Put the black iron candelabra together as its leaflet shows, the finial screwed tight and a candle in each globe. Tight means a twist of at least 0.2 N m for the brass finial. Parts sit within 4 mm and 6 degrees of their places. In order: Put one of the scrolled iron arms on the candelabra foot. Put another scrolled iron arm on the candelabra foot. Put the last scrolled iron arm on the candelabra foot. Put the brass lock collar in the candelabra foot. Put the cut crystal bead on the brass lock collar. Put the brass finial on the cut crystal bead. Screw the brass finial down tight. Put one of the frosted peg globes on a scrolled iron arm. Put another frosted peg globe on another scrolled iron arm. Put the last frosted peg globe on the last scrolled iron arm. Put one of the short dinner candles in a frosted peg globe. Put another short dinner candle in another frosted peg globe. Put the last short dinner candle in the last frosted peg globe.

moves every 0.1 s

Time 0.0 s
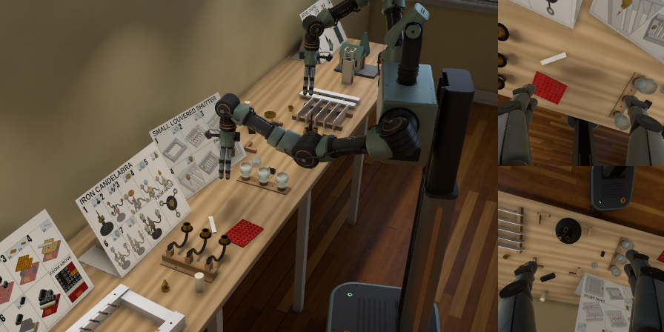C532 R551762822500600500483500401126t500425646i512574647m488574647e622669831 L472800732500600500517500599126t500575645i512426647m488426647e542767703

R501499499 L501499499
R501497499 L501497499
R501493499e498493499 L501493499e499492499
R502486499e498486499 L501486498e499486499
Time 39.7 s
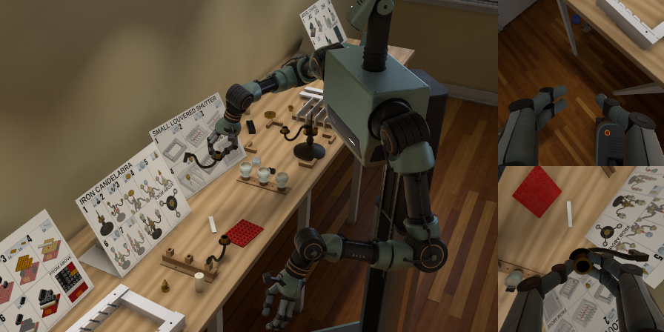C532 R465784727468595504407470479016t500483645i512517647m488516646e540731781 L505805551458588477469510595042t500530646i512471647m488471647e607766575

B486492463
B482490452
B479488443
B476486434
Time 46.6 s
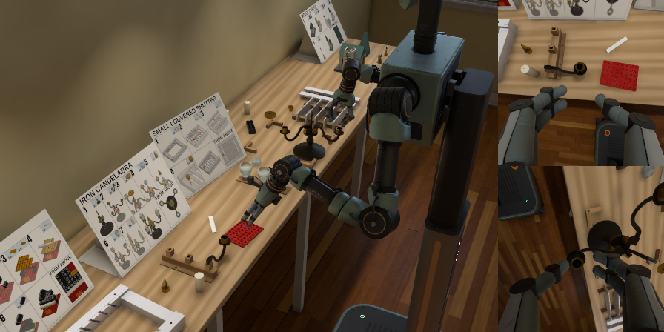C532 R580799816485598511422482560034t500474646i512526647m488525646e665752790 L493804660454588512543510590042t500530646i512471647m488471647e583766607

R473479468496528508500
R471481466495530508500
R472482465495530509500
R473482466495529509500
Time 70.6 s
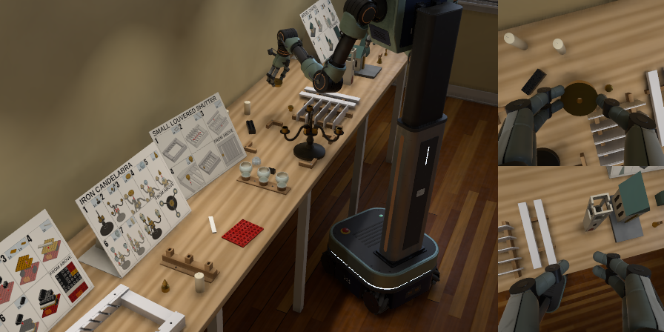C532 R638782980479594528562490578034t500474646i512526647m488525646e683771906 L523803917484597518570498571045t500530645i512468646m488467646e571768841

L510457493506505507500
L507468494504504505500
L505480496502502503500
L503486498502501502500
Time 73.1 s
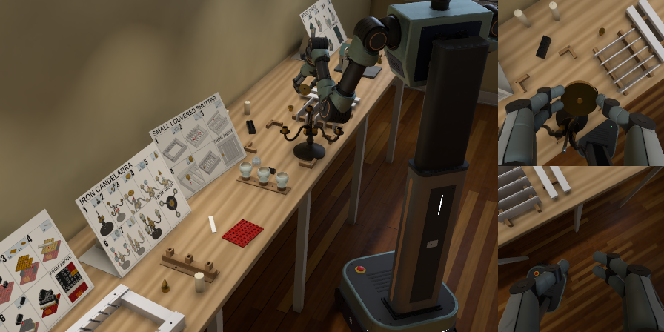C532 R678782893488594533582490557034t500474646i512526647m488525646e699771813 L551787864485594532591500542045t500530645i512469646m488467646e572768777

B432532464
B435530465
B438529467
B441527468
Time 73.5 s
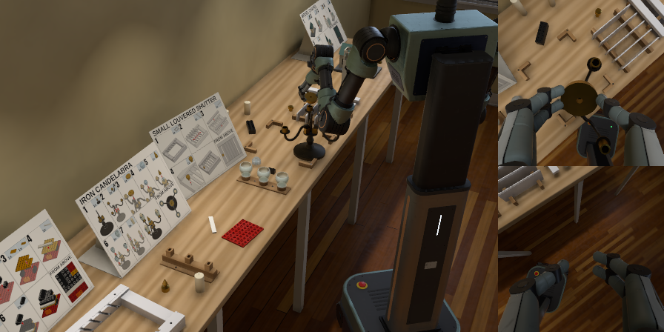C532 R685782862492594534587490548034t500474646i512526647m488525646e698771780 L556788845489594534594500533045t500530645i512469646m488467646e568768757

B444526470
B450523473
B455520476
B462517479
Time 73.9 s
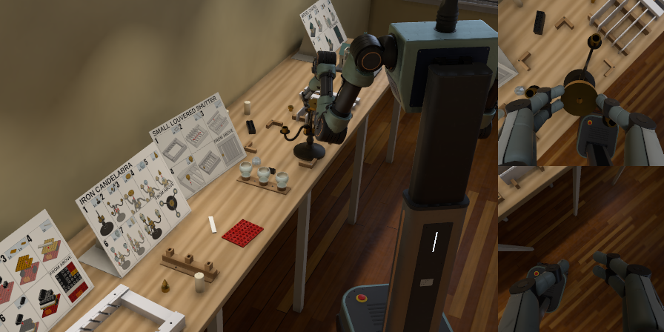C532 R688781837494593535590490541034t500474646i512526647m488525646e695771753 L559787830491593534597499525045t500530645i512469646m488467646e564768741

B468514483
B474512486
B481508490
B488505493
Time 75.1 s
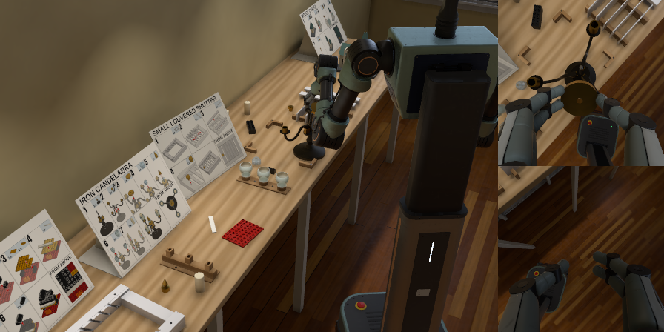C532 R690782824496594535592490538034t500474646i512526647m488525646e692771738 L560788823493594535598500522045t500530645i512469646m488467646e560768731

hold
hold
hold
L498501509494500499500
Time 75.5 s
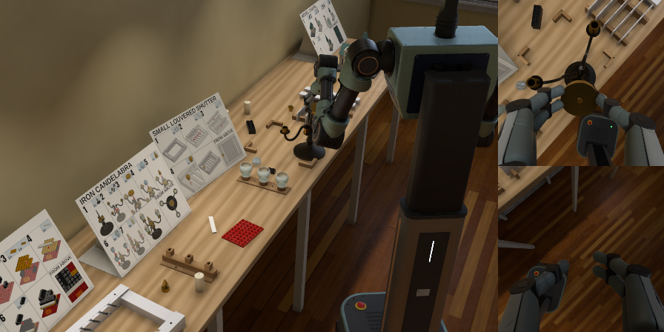C532 R690782825496594535592490538034t500474646i512526647m488525646e692771738 L560788823493594534598500522045t500530645i512469646m488467646e560768731

L496505520487500498500
L494507531482499497500
L494508533479499497500
L495508527483500497500
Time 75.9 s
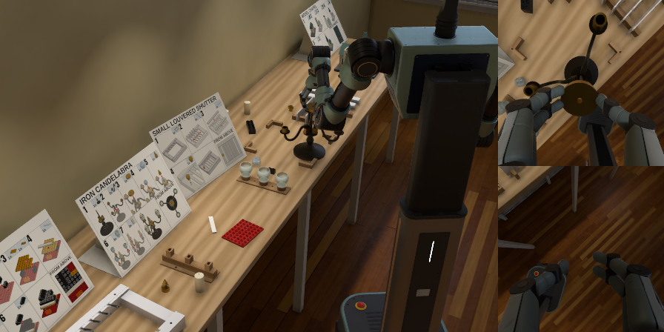C532 R690782825496594535592490538034t500474646i512526647m488525646e692771738 L557791834496599512597501522045t500530645i512469646m488467646e564762753

L498508517488500498500
L499507506
L500505501498500500500
hold
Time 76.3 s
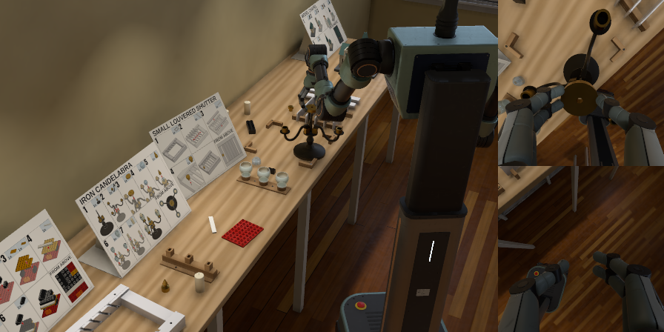C532 R690782825496594535592490538034t500474646i512526647m488525646e692771737 L557795838498600500598502522045t500530645i512469646m488467646e565758762

hold
L500499500
hold
hold
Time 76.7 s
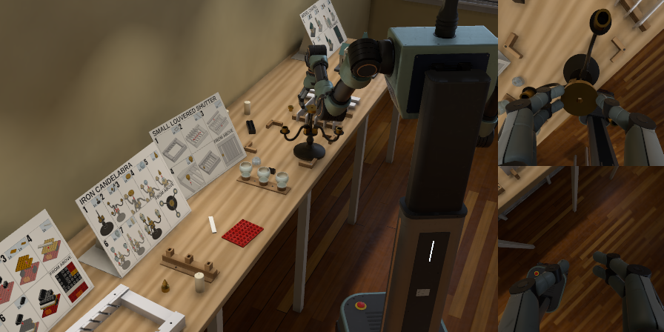C532 R690782825496594535592490538034t500474646i512526647m488525646e692771738 L557796839498600500598502522045t500530645i512469646m488467646e566758762

L501499498
L501500498
L501501498
L500502499
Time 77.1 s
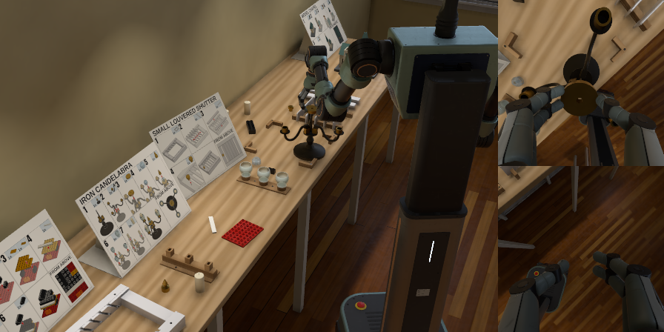C532 R690782825496594535592490538034t500474646i512526647m488525646e692771738 L557797838498600500598502522045t500530645i512469646m488467646e566758761

L500503499
L500503499
hold
L501499499
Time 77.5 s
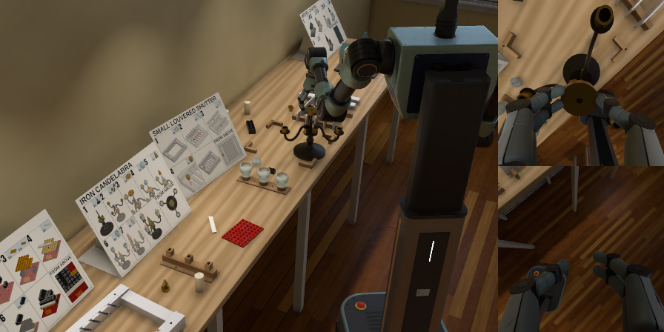C532 R690782825496594535592490538034t500474646i512526647m488525646e692771738 L557798838498600500598502522045t500530645i512469646m488467646e566758761

hold
hold
L500506499
L500513499
L501518499
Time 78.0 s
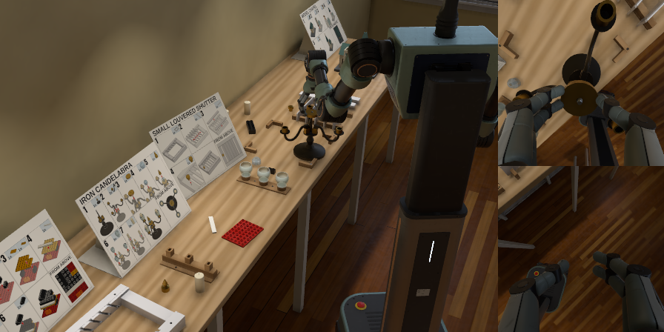C532 R690782825496594535592490538034t500474646i512526647m488525646e692771738 L557802838498600500598502522045t500530645i512469646m488467646e566759761

L501517499
L500517499
L500515499
L501512499
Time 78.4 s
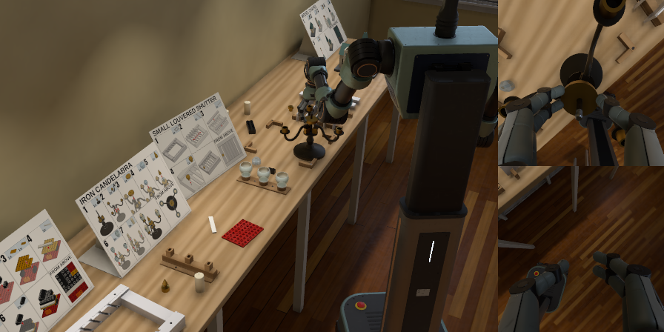C532 R690782825496594535592490538034t500474646i512526647m488525646e692771738 L557809838498600500598502522045t500530645i512469646m488467646e567759760

L501508499
L501504499501500499500
hold
hold
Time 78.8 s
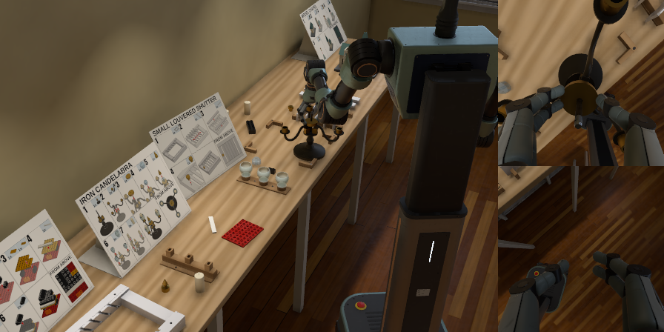C532 R690782825496594535592490538034t500474646i512526647m488525646e692771738 L557811838499600501598501522045t500530645i512469646m488467646e567760759

L500499499t500490498i500508498m500509498
Lt500497500i500503500m500503500
Lt500501500i500499500m500499500
Lt500502500i500498500m500498500
Lt500503500i500497500m500497500
Lt500504500i500496500m500496500
Lt500508500i500493500m500494500
Lt500506500i500495500m500497500
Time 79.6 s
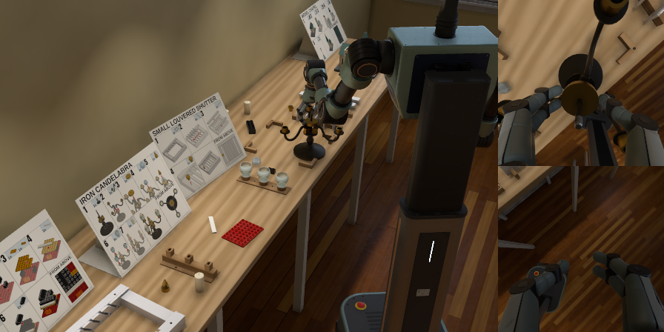C532 R690782825496594535592490538034t500474646i512526647m488525646e692771738 L557811839499600501598501522056t500536646i512464647m488463647e567760759

Li500497500
hold
L501497499
L501486499502500501500
L501474498505500502500
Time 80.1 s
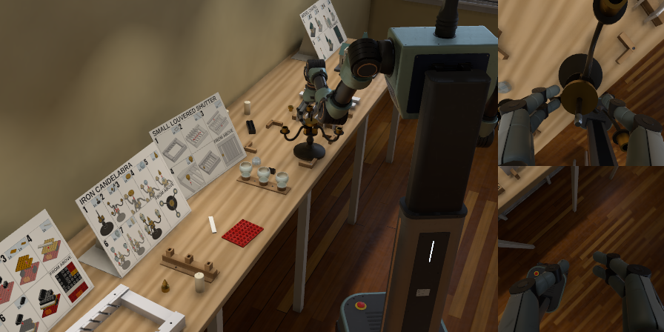C532 R690782825496594535592490538034t500474646i512526647m488525646e692771738 L557810839499600501598501522061t500540646i512461647m488461647e567760759

L500464498507500502500
L498459496508499502500
L486458491512497502500
L472462484515495502500
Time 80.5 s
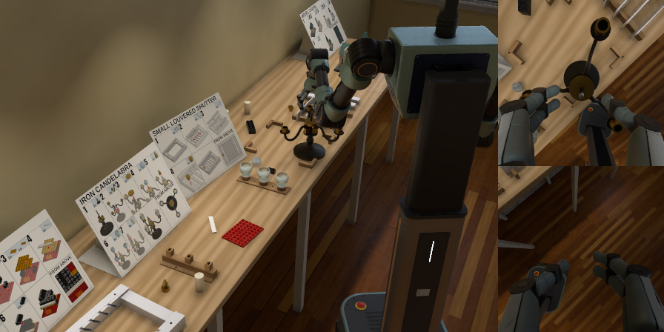C532 R690782825496594535592490538034t500474646i512526647m488525646e692771738 L555794838495599514597501524061t500540646i512461647m488461647e563762754

L459472478513493502500
L453484476508492503500
L449493475504491504500
L448498476502491504500
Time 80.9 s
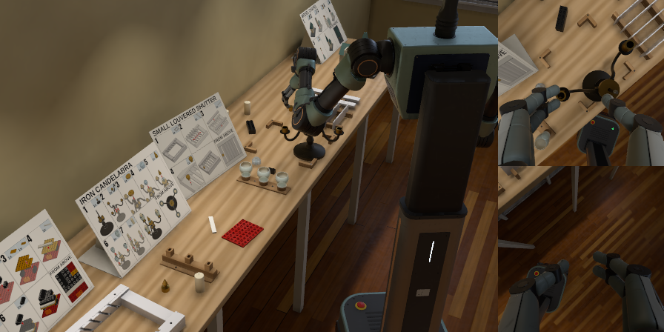C532 R689782824496594535592490538034t500474646i512526647m488525646e692771738 L536786829489596527594502535061t500540646i512461647m488461647e541758738

L448500476501491504500
L448501475501491504500
L453510476501491503500
L456522478501490503500
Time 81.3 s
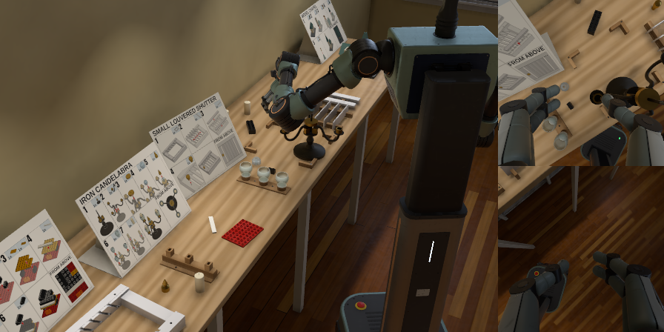C532 R689782825496594535592490538034t500474646i512526647m488525646e692771738 L515788819480594526588506546061t500540646i512461647m488461647e522744725

L469538484501491501500
L480549490502491499500
L488555494502492498500
L490555495502492498500
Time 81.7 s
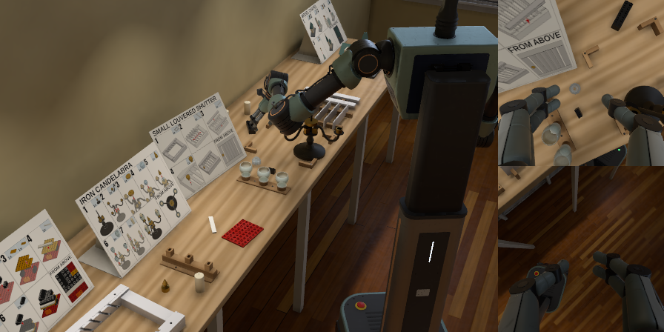C532 R689782825496594535592490538034t500474646i512526647m488525646e692771738 L504807815478594525582504557061t500540646i512461647m488461647e524746721

L491555495501492499500
L491554495501492499500
L493546496502494499500
L495534496502495499500
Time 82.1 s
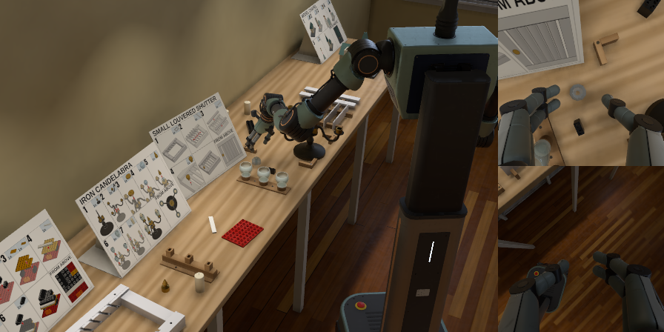C532 R689782825496594535592490538034t500474646i512526647m488525646e692771738 L500827813478594524576501565061t500540646i512461647m488461647e533755724

L497521497
L499512498500498500500
L500504499
hold
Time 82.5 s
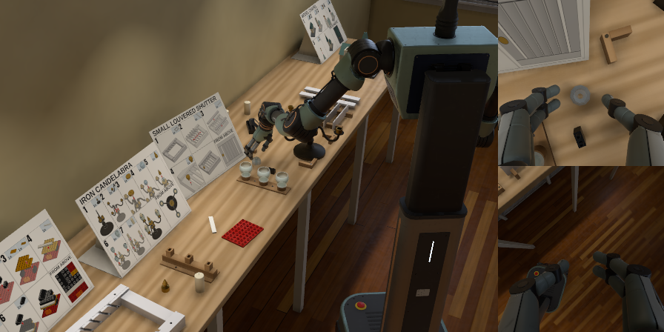C532 R689782825496594535592490538034t500474646i512526647m488525646e692771738 L499836812478594524573500568061t500540646i512461647m488461647e535756726

hold
L501508500
L501517500
L501521500
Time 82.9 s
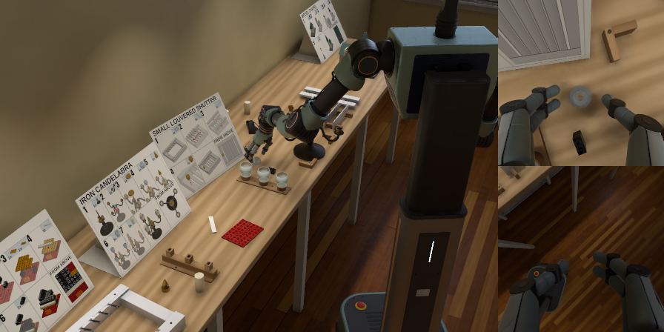C532 R689782825496594535592490538034t500474646i512526647m488525646e692771738 L499841813478595524573500568061t500540646i512461647m488461647e537757728

L501517500
L501513499
L501509499
hold
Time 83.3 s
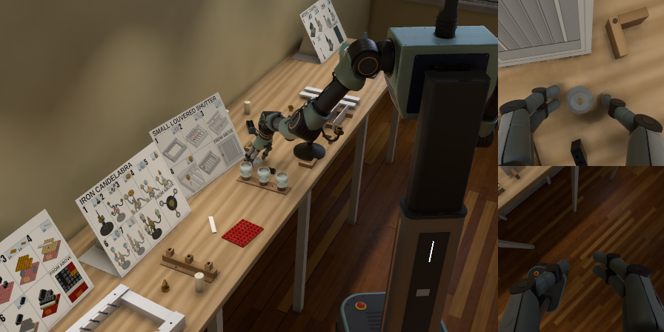C532 R689782825496594535592490538034t500474646i512526647m488525646e692771738 L499846813478594524573500568061t500540646i512461647m488461647e540759731

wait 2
Lt500495500i500505500m500505500
hold
Lt500495500i500505500m500505500
Lt500495500i500505500m500505500
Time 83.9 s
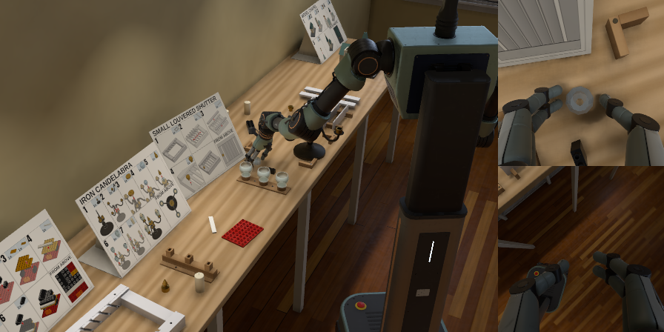C532 R689782825496594535592490538034t500474646i512526647m488525646e692771738 L499846813477594524573500568054t500536646i512465647m488465647e540759731

Lt500495500i500505500m500505500
Lt500494500i500505500m500505500
Lt500494500i500505500m500505500
Lt500494500i500505500m500505500
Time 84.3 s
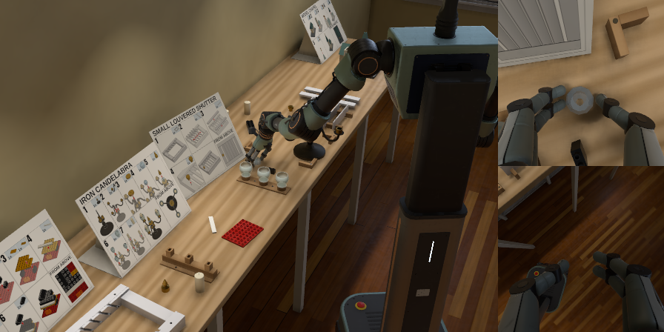C532 R689782825496594535592490538034t500474646i512526647m488525646e692771738 L499846813477594524573500568042t500529646i512470647m488471647e540759731

Lt500494500i500505500m500505500
L501499499t500494500i500505500m500505500
Lt500499500i500505500m500505500
Li500502500m500501500
Lt500493498i500503499m500504499
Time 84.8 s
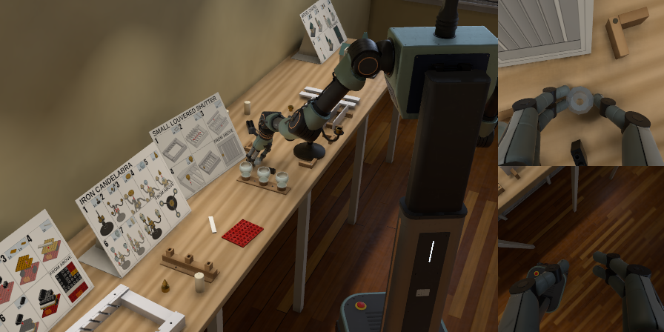C532 R690782825496594535592490538034t500474646i512526647m488525646e692771738 L499846813477594524573500568034t500526646i512476647m488474647e540759731

Lt500487496i500506498m500507498
Lt500483495i500509497m500511497
Lt500485495i500510497
L501495499m500512496
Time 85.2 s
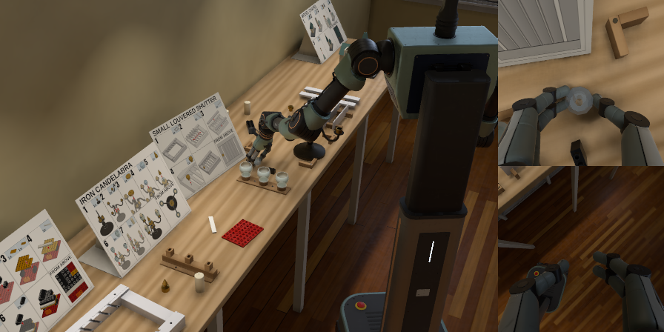C532 R690782825496594535592490538034t500474646i512526647m488525646e692771738 L499846813477594524573500568031t500523646i512476646m488474647e540759731

L500488499
L500478499
L501468499500501500500
L505459500499503499500
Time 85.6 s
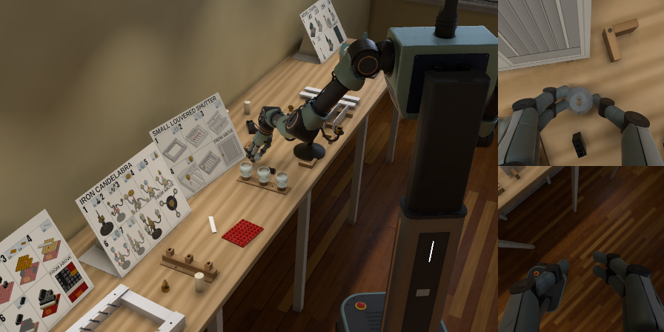C532 R689782825496594535592490538034t500474646i512526647m488525646e692771738 L499841813477594524573500568031t500523646i512476646m488474647e537757727

L510451501498505500500
L515449501497507500500
L518449502496509500500
L522451503497510500500
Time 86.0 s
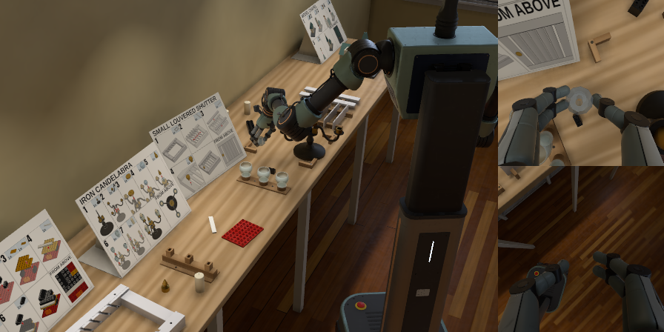C532 R689782825496594535592490538034t500474646i512526647m488525646e692771738 L504819813480595523579503561031t500523646i512476646m488474647e529752722

L528454504498511500500
L536461504499511499500
L543469506500511499500
L547475507501511499500
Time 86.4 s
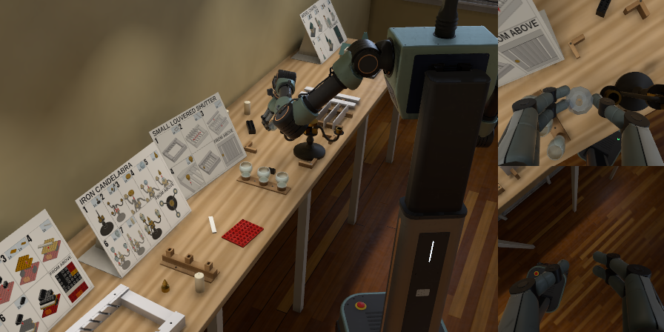C532 R689782825496594535592490538034t500474646i512526647m488525646e692771738 L518803816484596524588503548031t500523646i512476646m488474647e527750722

L549479508502510499500
L551480508502510500500
L551481507503510500500
L550481507503511500500
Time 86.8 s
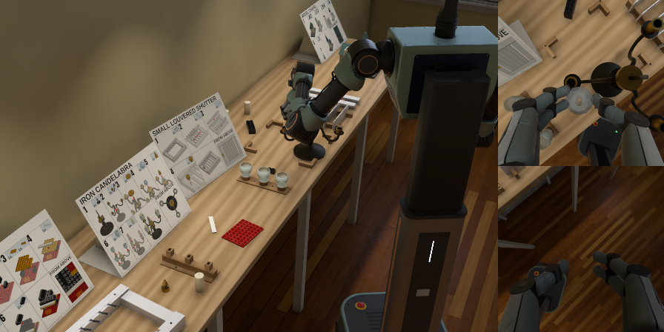C532 R689782825496594535592490538034t500474646i512526647m488525646e692771738 L538795819488595529594502535031t500523646i512476646m488475647e538758725

L550481507503511500500
L544483506503509500500
L534487504502506500500
L523491503501504500500
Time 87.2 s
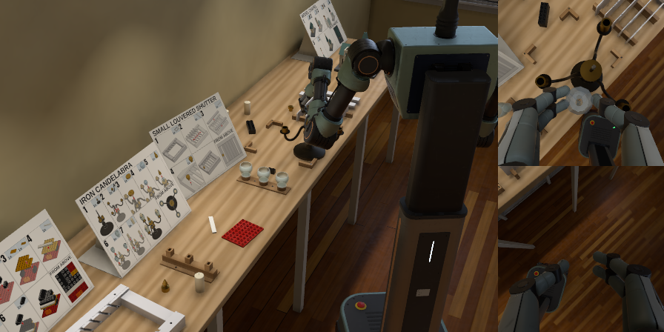C532 R690782825496594535592490538034t500474646i512526647m488525646e692771738 L555789822491594534597501523031t500523646i512476646m488475647e554766729

L515494502501503500500
L507497500
L503498499500501500500
hold
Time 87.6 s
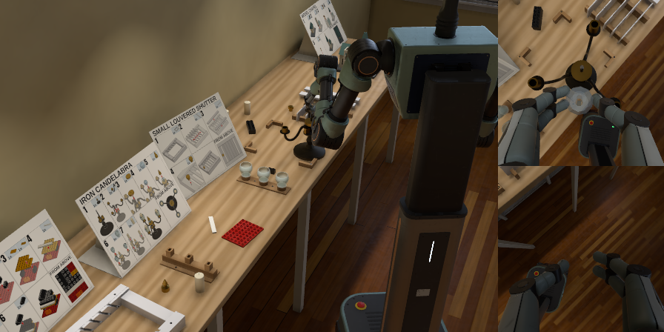C532 R690782825496594535592490538034t500474646i512526647m488525646e692771738 L559788823492593535598501520031t500523646i512476646m488475647e560768731

hold
hold
L499501509
L497504520500499500500
L495506529500498500500
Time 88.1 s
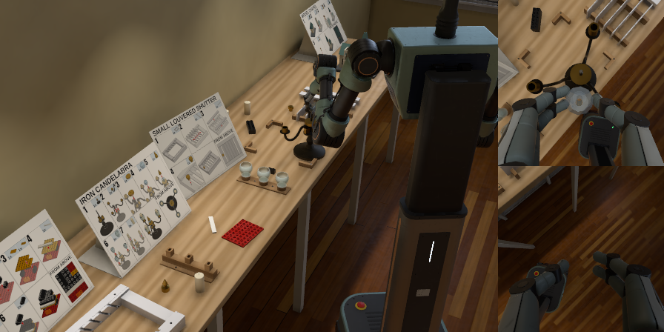C532 R690782824496594535592490538034t500474646i512526647m488525646e692771738 L559788827492594534598501520031t500523646i512476646m488475647e561768735

L494507532
L496507524500499500500
L498508514
L500507505
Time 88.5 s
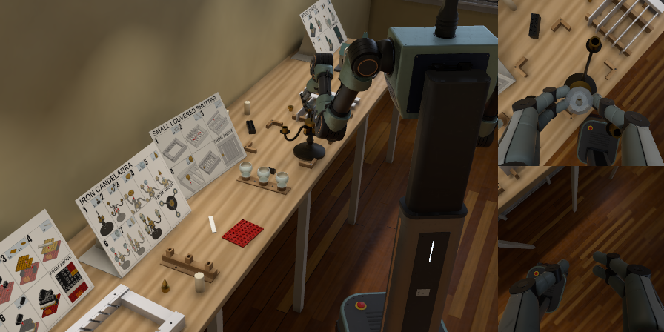C532 R690782825496594535592490538034t500474646i512526647m488525646e692771738 L557792837492594534598501522031t500523646i512476646m488475647e564766743

L500505501
hold
hold
L500499499
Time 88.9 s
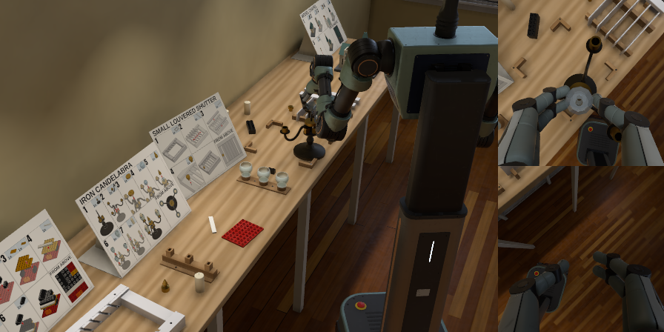C532 R690782825496594535592490538034t500474646i512526647m488525646e692771738 L557794838492594534598501522031t500523646i512476646m488475647e564766743

hold
hold
L501500499500499500500
L501501499
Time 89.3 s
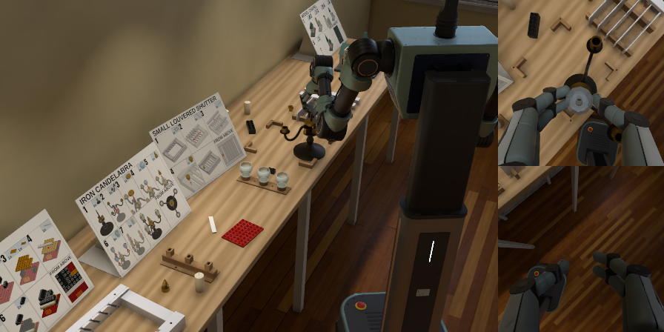C532 R690782825496594535592490538034t500474646i512526647m488525646e692771738 L557794838492594534597500522031t500523646i512476646m488475647e564766743

L501503499
L500503499
L500504499
L500503499
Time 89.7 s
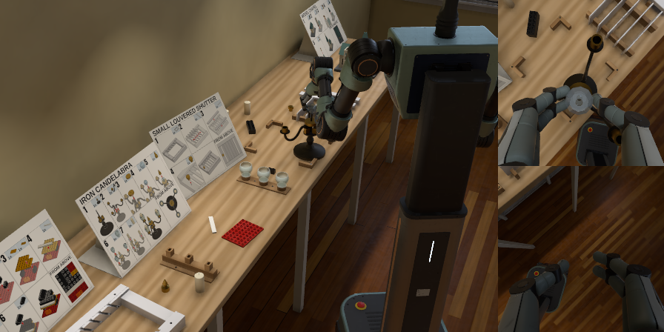C532 R690782825496594535592490538034t500474646i512526647m488525646e692771738 L557796838492594534597501523031t500523646i512476646m488475647e564766742

hold
hold
hold
L501505499
L501511499
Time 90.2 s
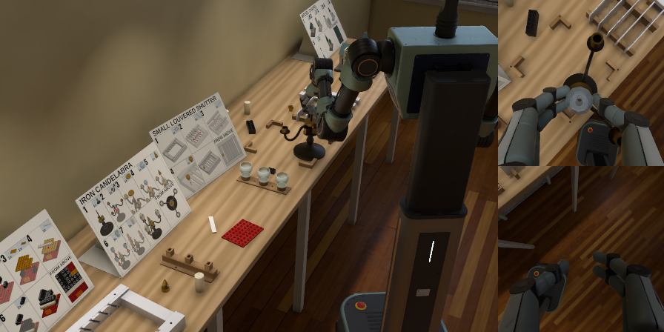C532 R690782825496594535592490538034t500474646i512526647m488525646e692771738 L557797838492594534597501523031t500523646i512476646m488475647e565767742

L501514498
L500513499
L500514499
L501512499
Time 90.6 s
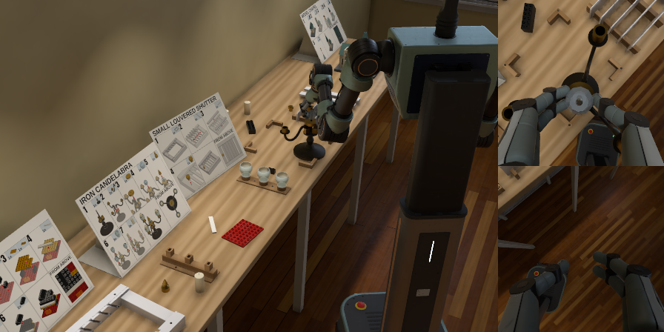C532 R690782825496594535592490538034t500474646i512526647m488525646e692771738 L557804838492594534597501523031t500523646i512476646m488475647e566767741

L501509498
L501506499
hold
hold
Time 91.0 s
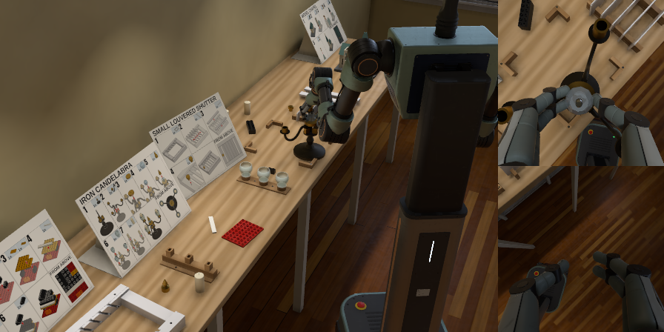C532 R690782825496594535592490538034t500474646i512526647m488525646e692771738 L557807838492594534597501522031t500523646i512476646m488474646e566768740

hold
L500499499t500493498i500505499m500506499
Lt500499500i500501500m500501500
Lt500502500i500498500m500499500
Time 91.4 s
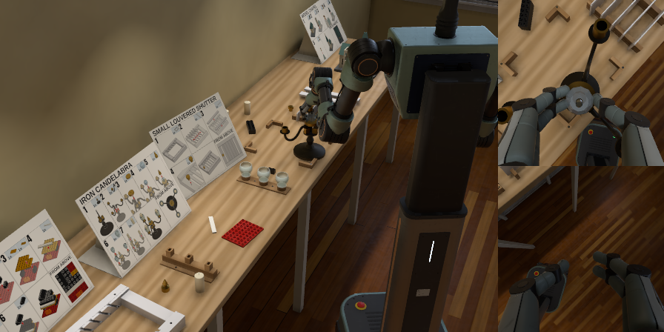C532 R690782825496594535592490538034t500474646i512526647m488525646e692771738 L557807838492594534597501522032t500524646i512476647m488474647e566768740

Lt500503500i500497500m500497500
Lt500503500i500496500m500496500
Lt500508500i500494500m500493500
Lt500506500i500496500m500496500
Li500497500m500499500
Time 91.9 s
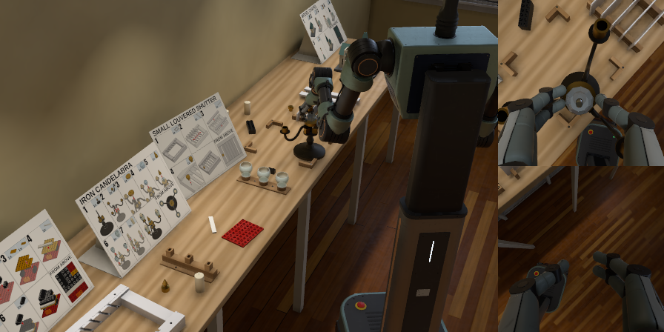C532 R690782825496594535592490538034t500474646i512526647m488525646e692771738 L557807838492594534597501522045t500531646i512470647m488468647e566768740

hold
hold
L501493499
L501483499
L500471498
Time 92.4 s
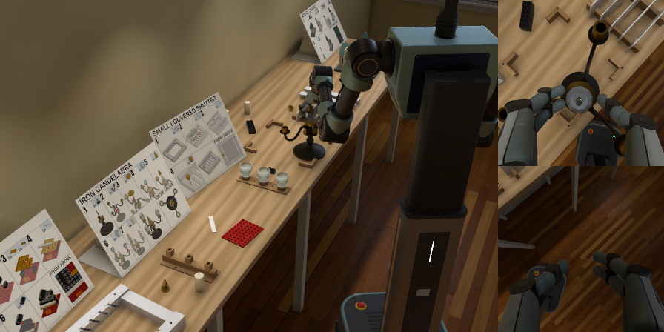C532 R690782825496594535592490538034t500474646i512526647m488525646e692771738 L557804838492594534597501522047t500532646i512469647m488469647e566767740

L498462496499498499500
L493463489497492496500
L486469477496484493500
L480486467497478493500
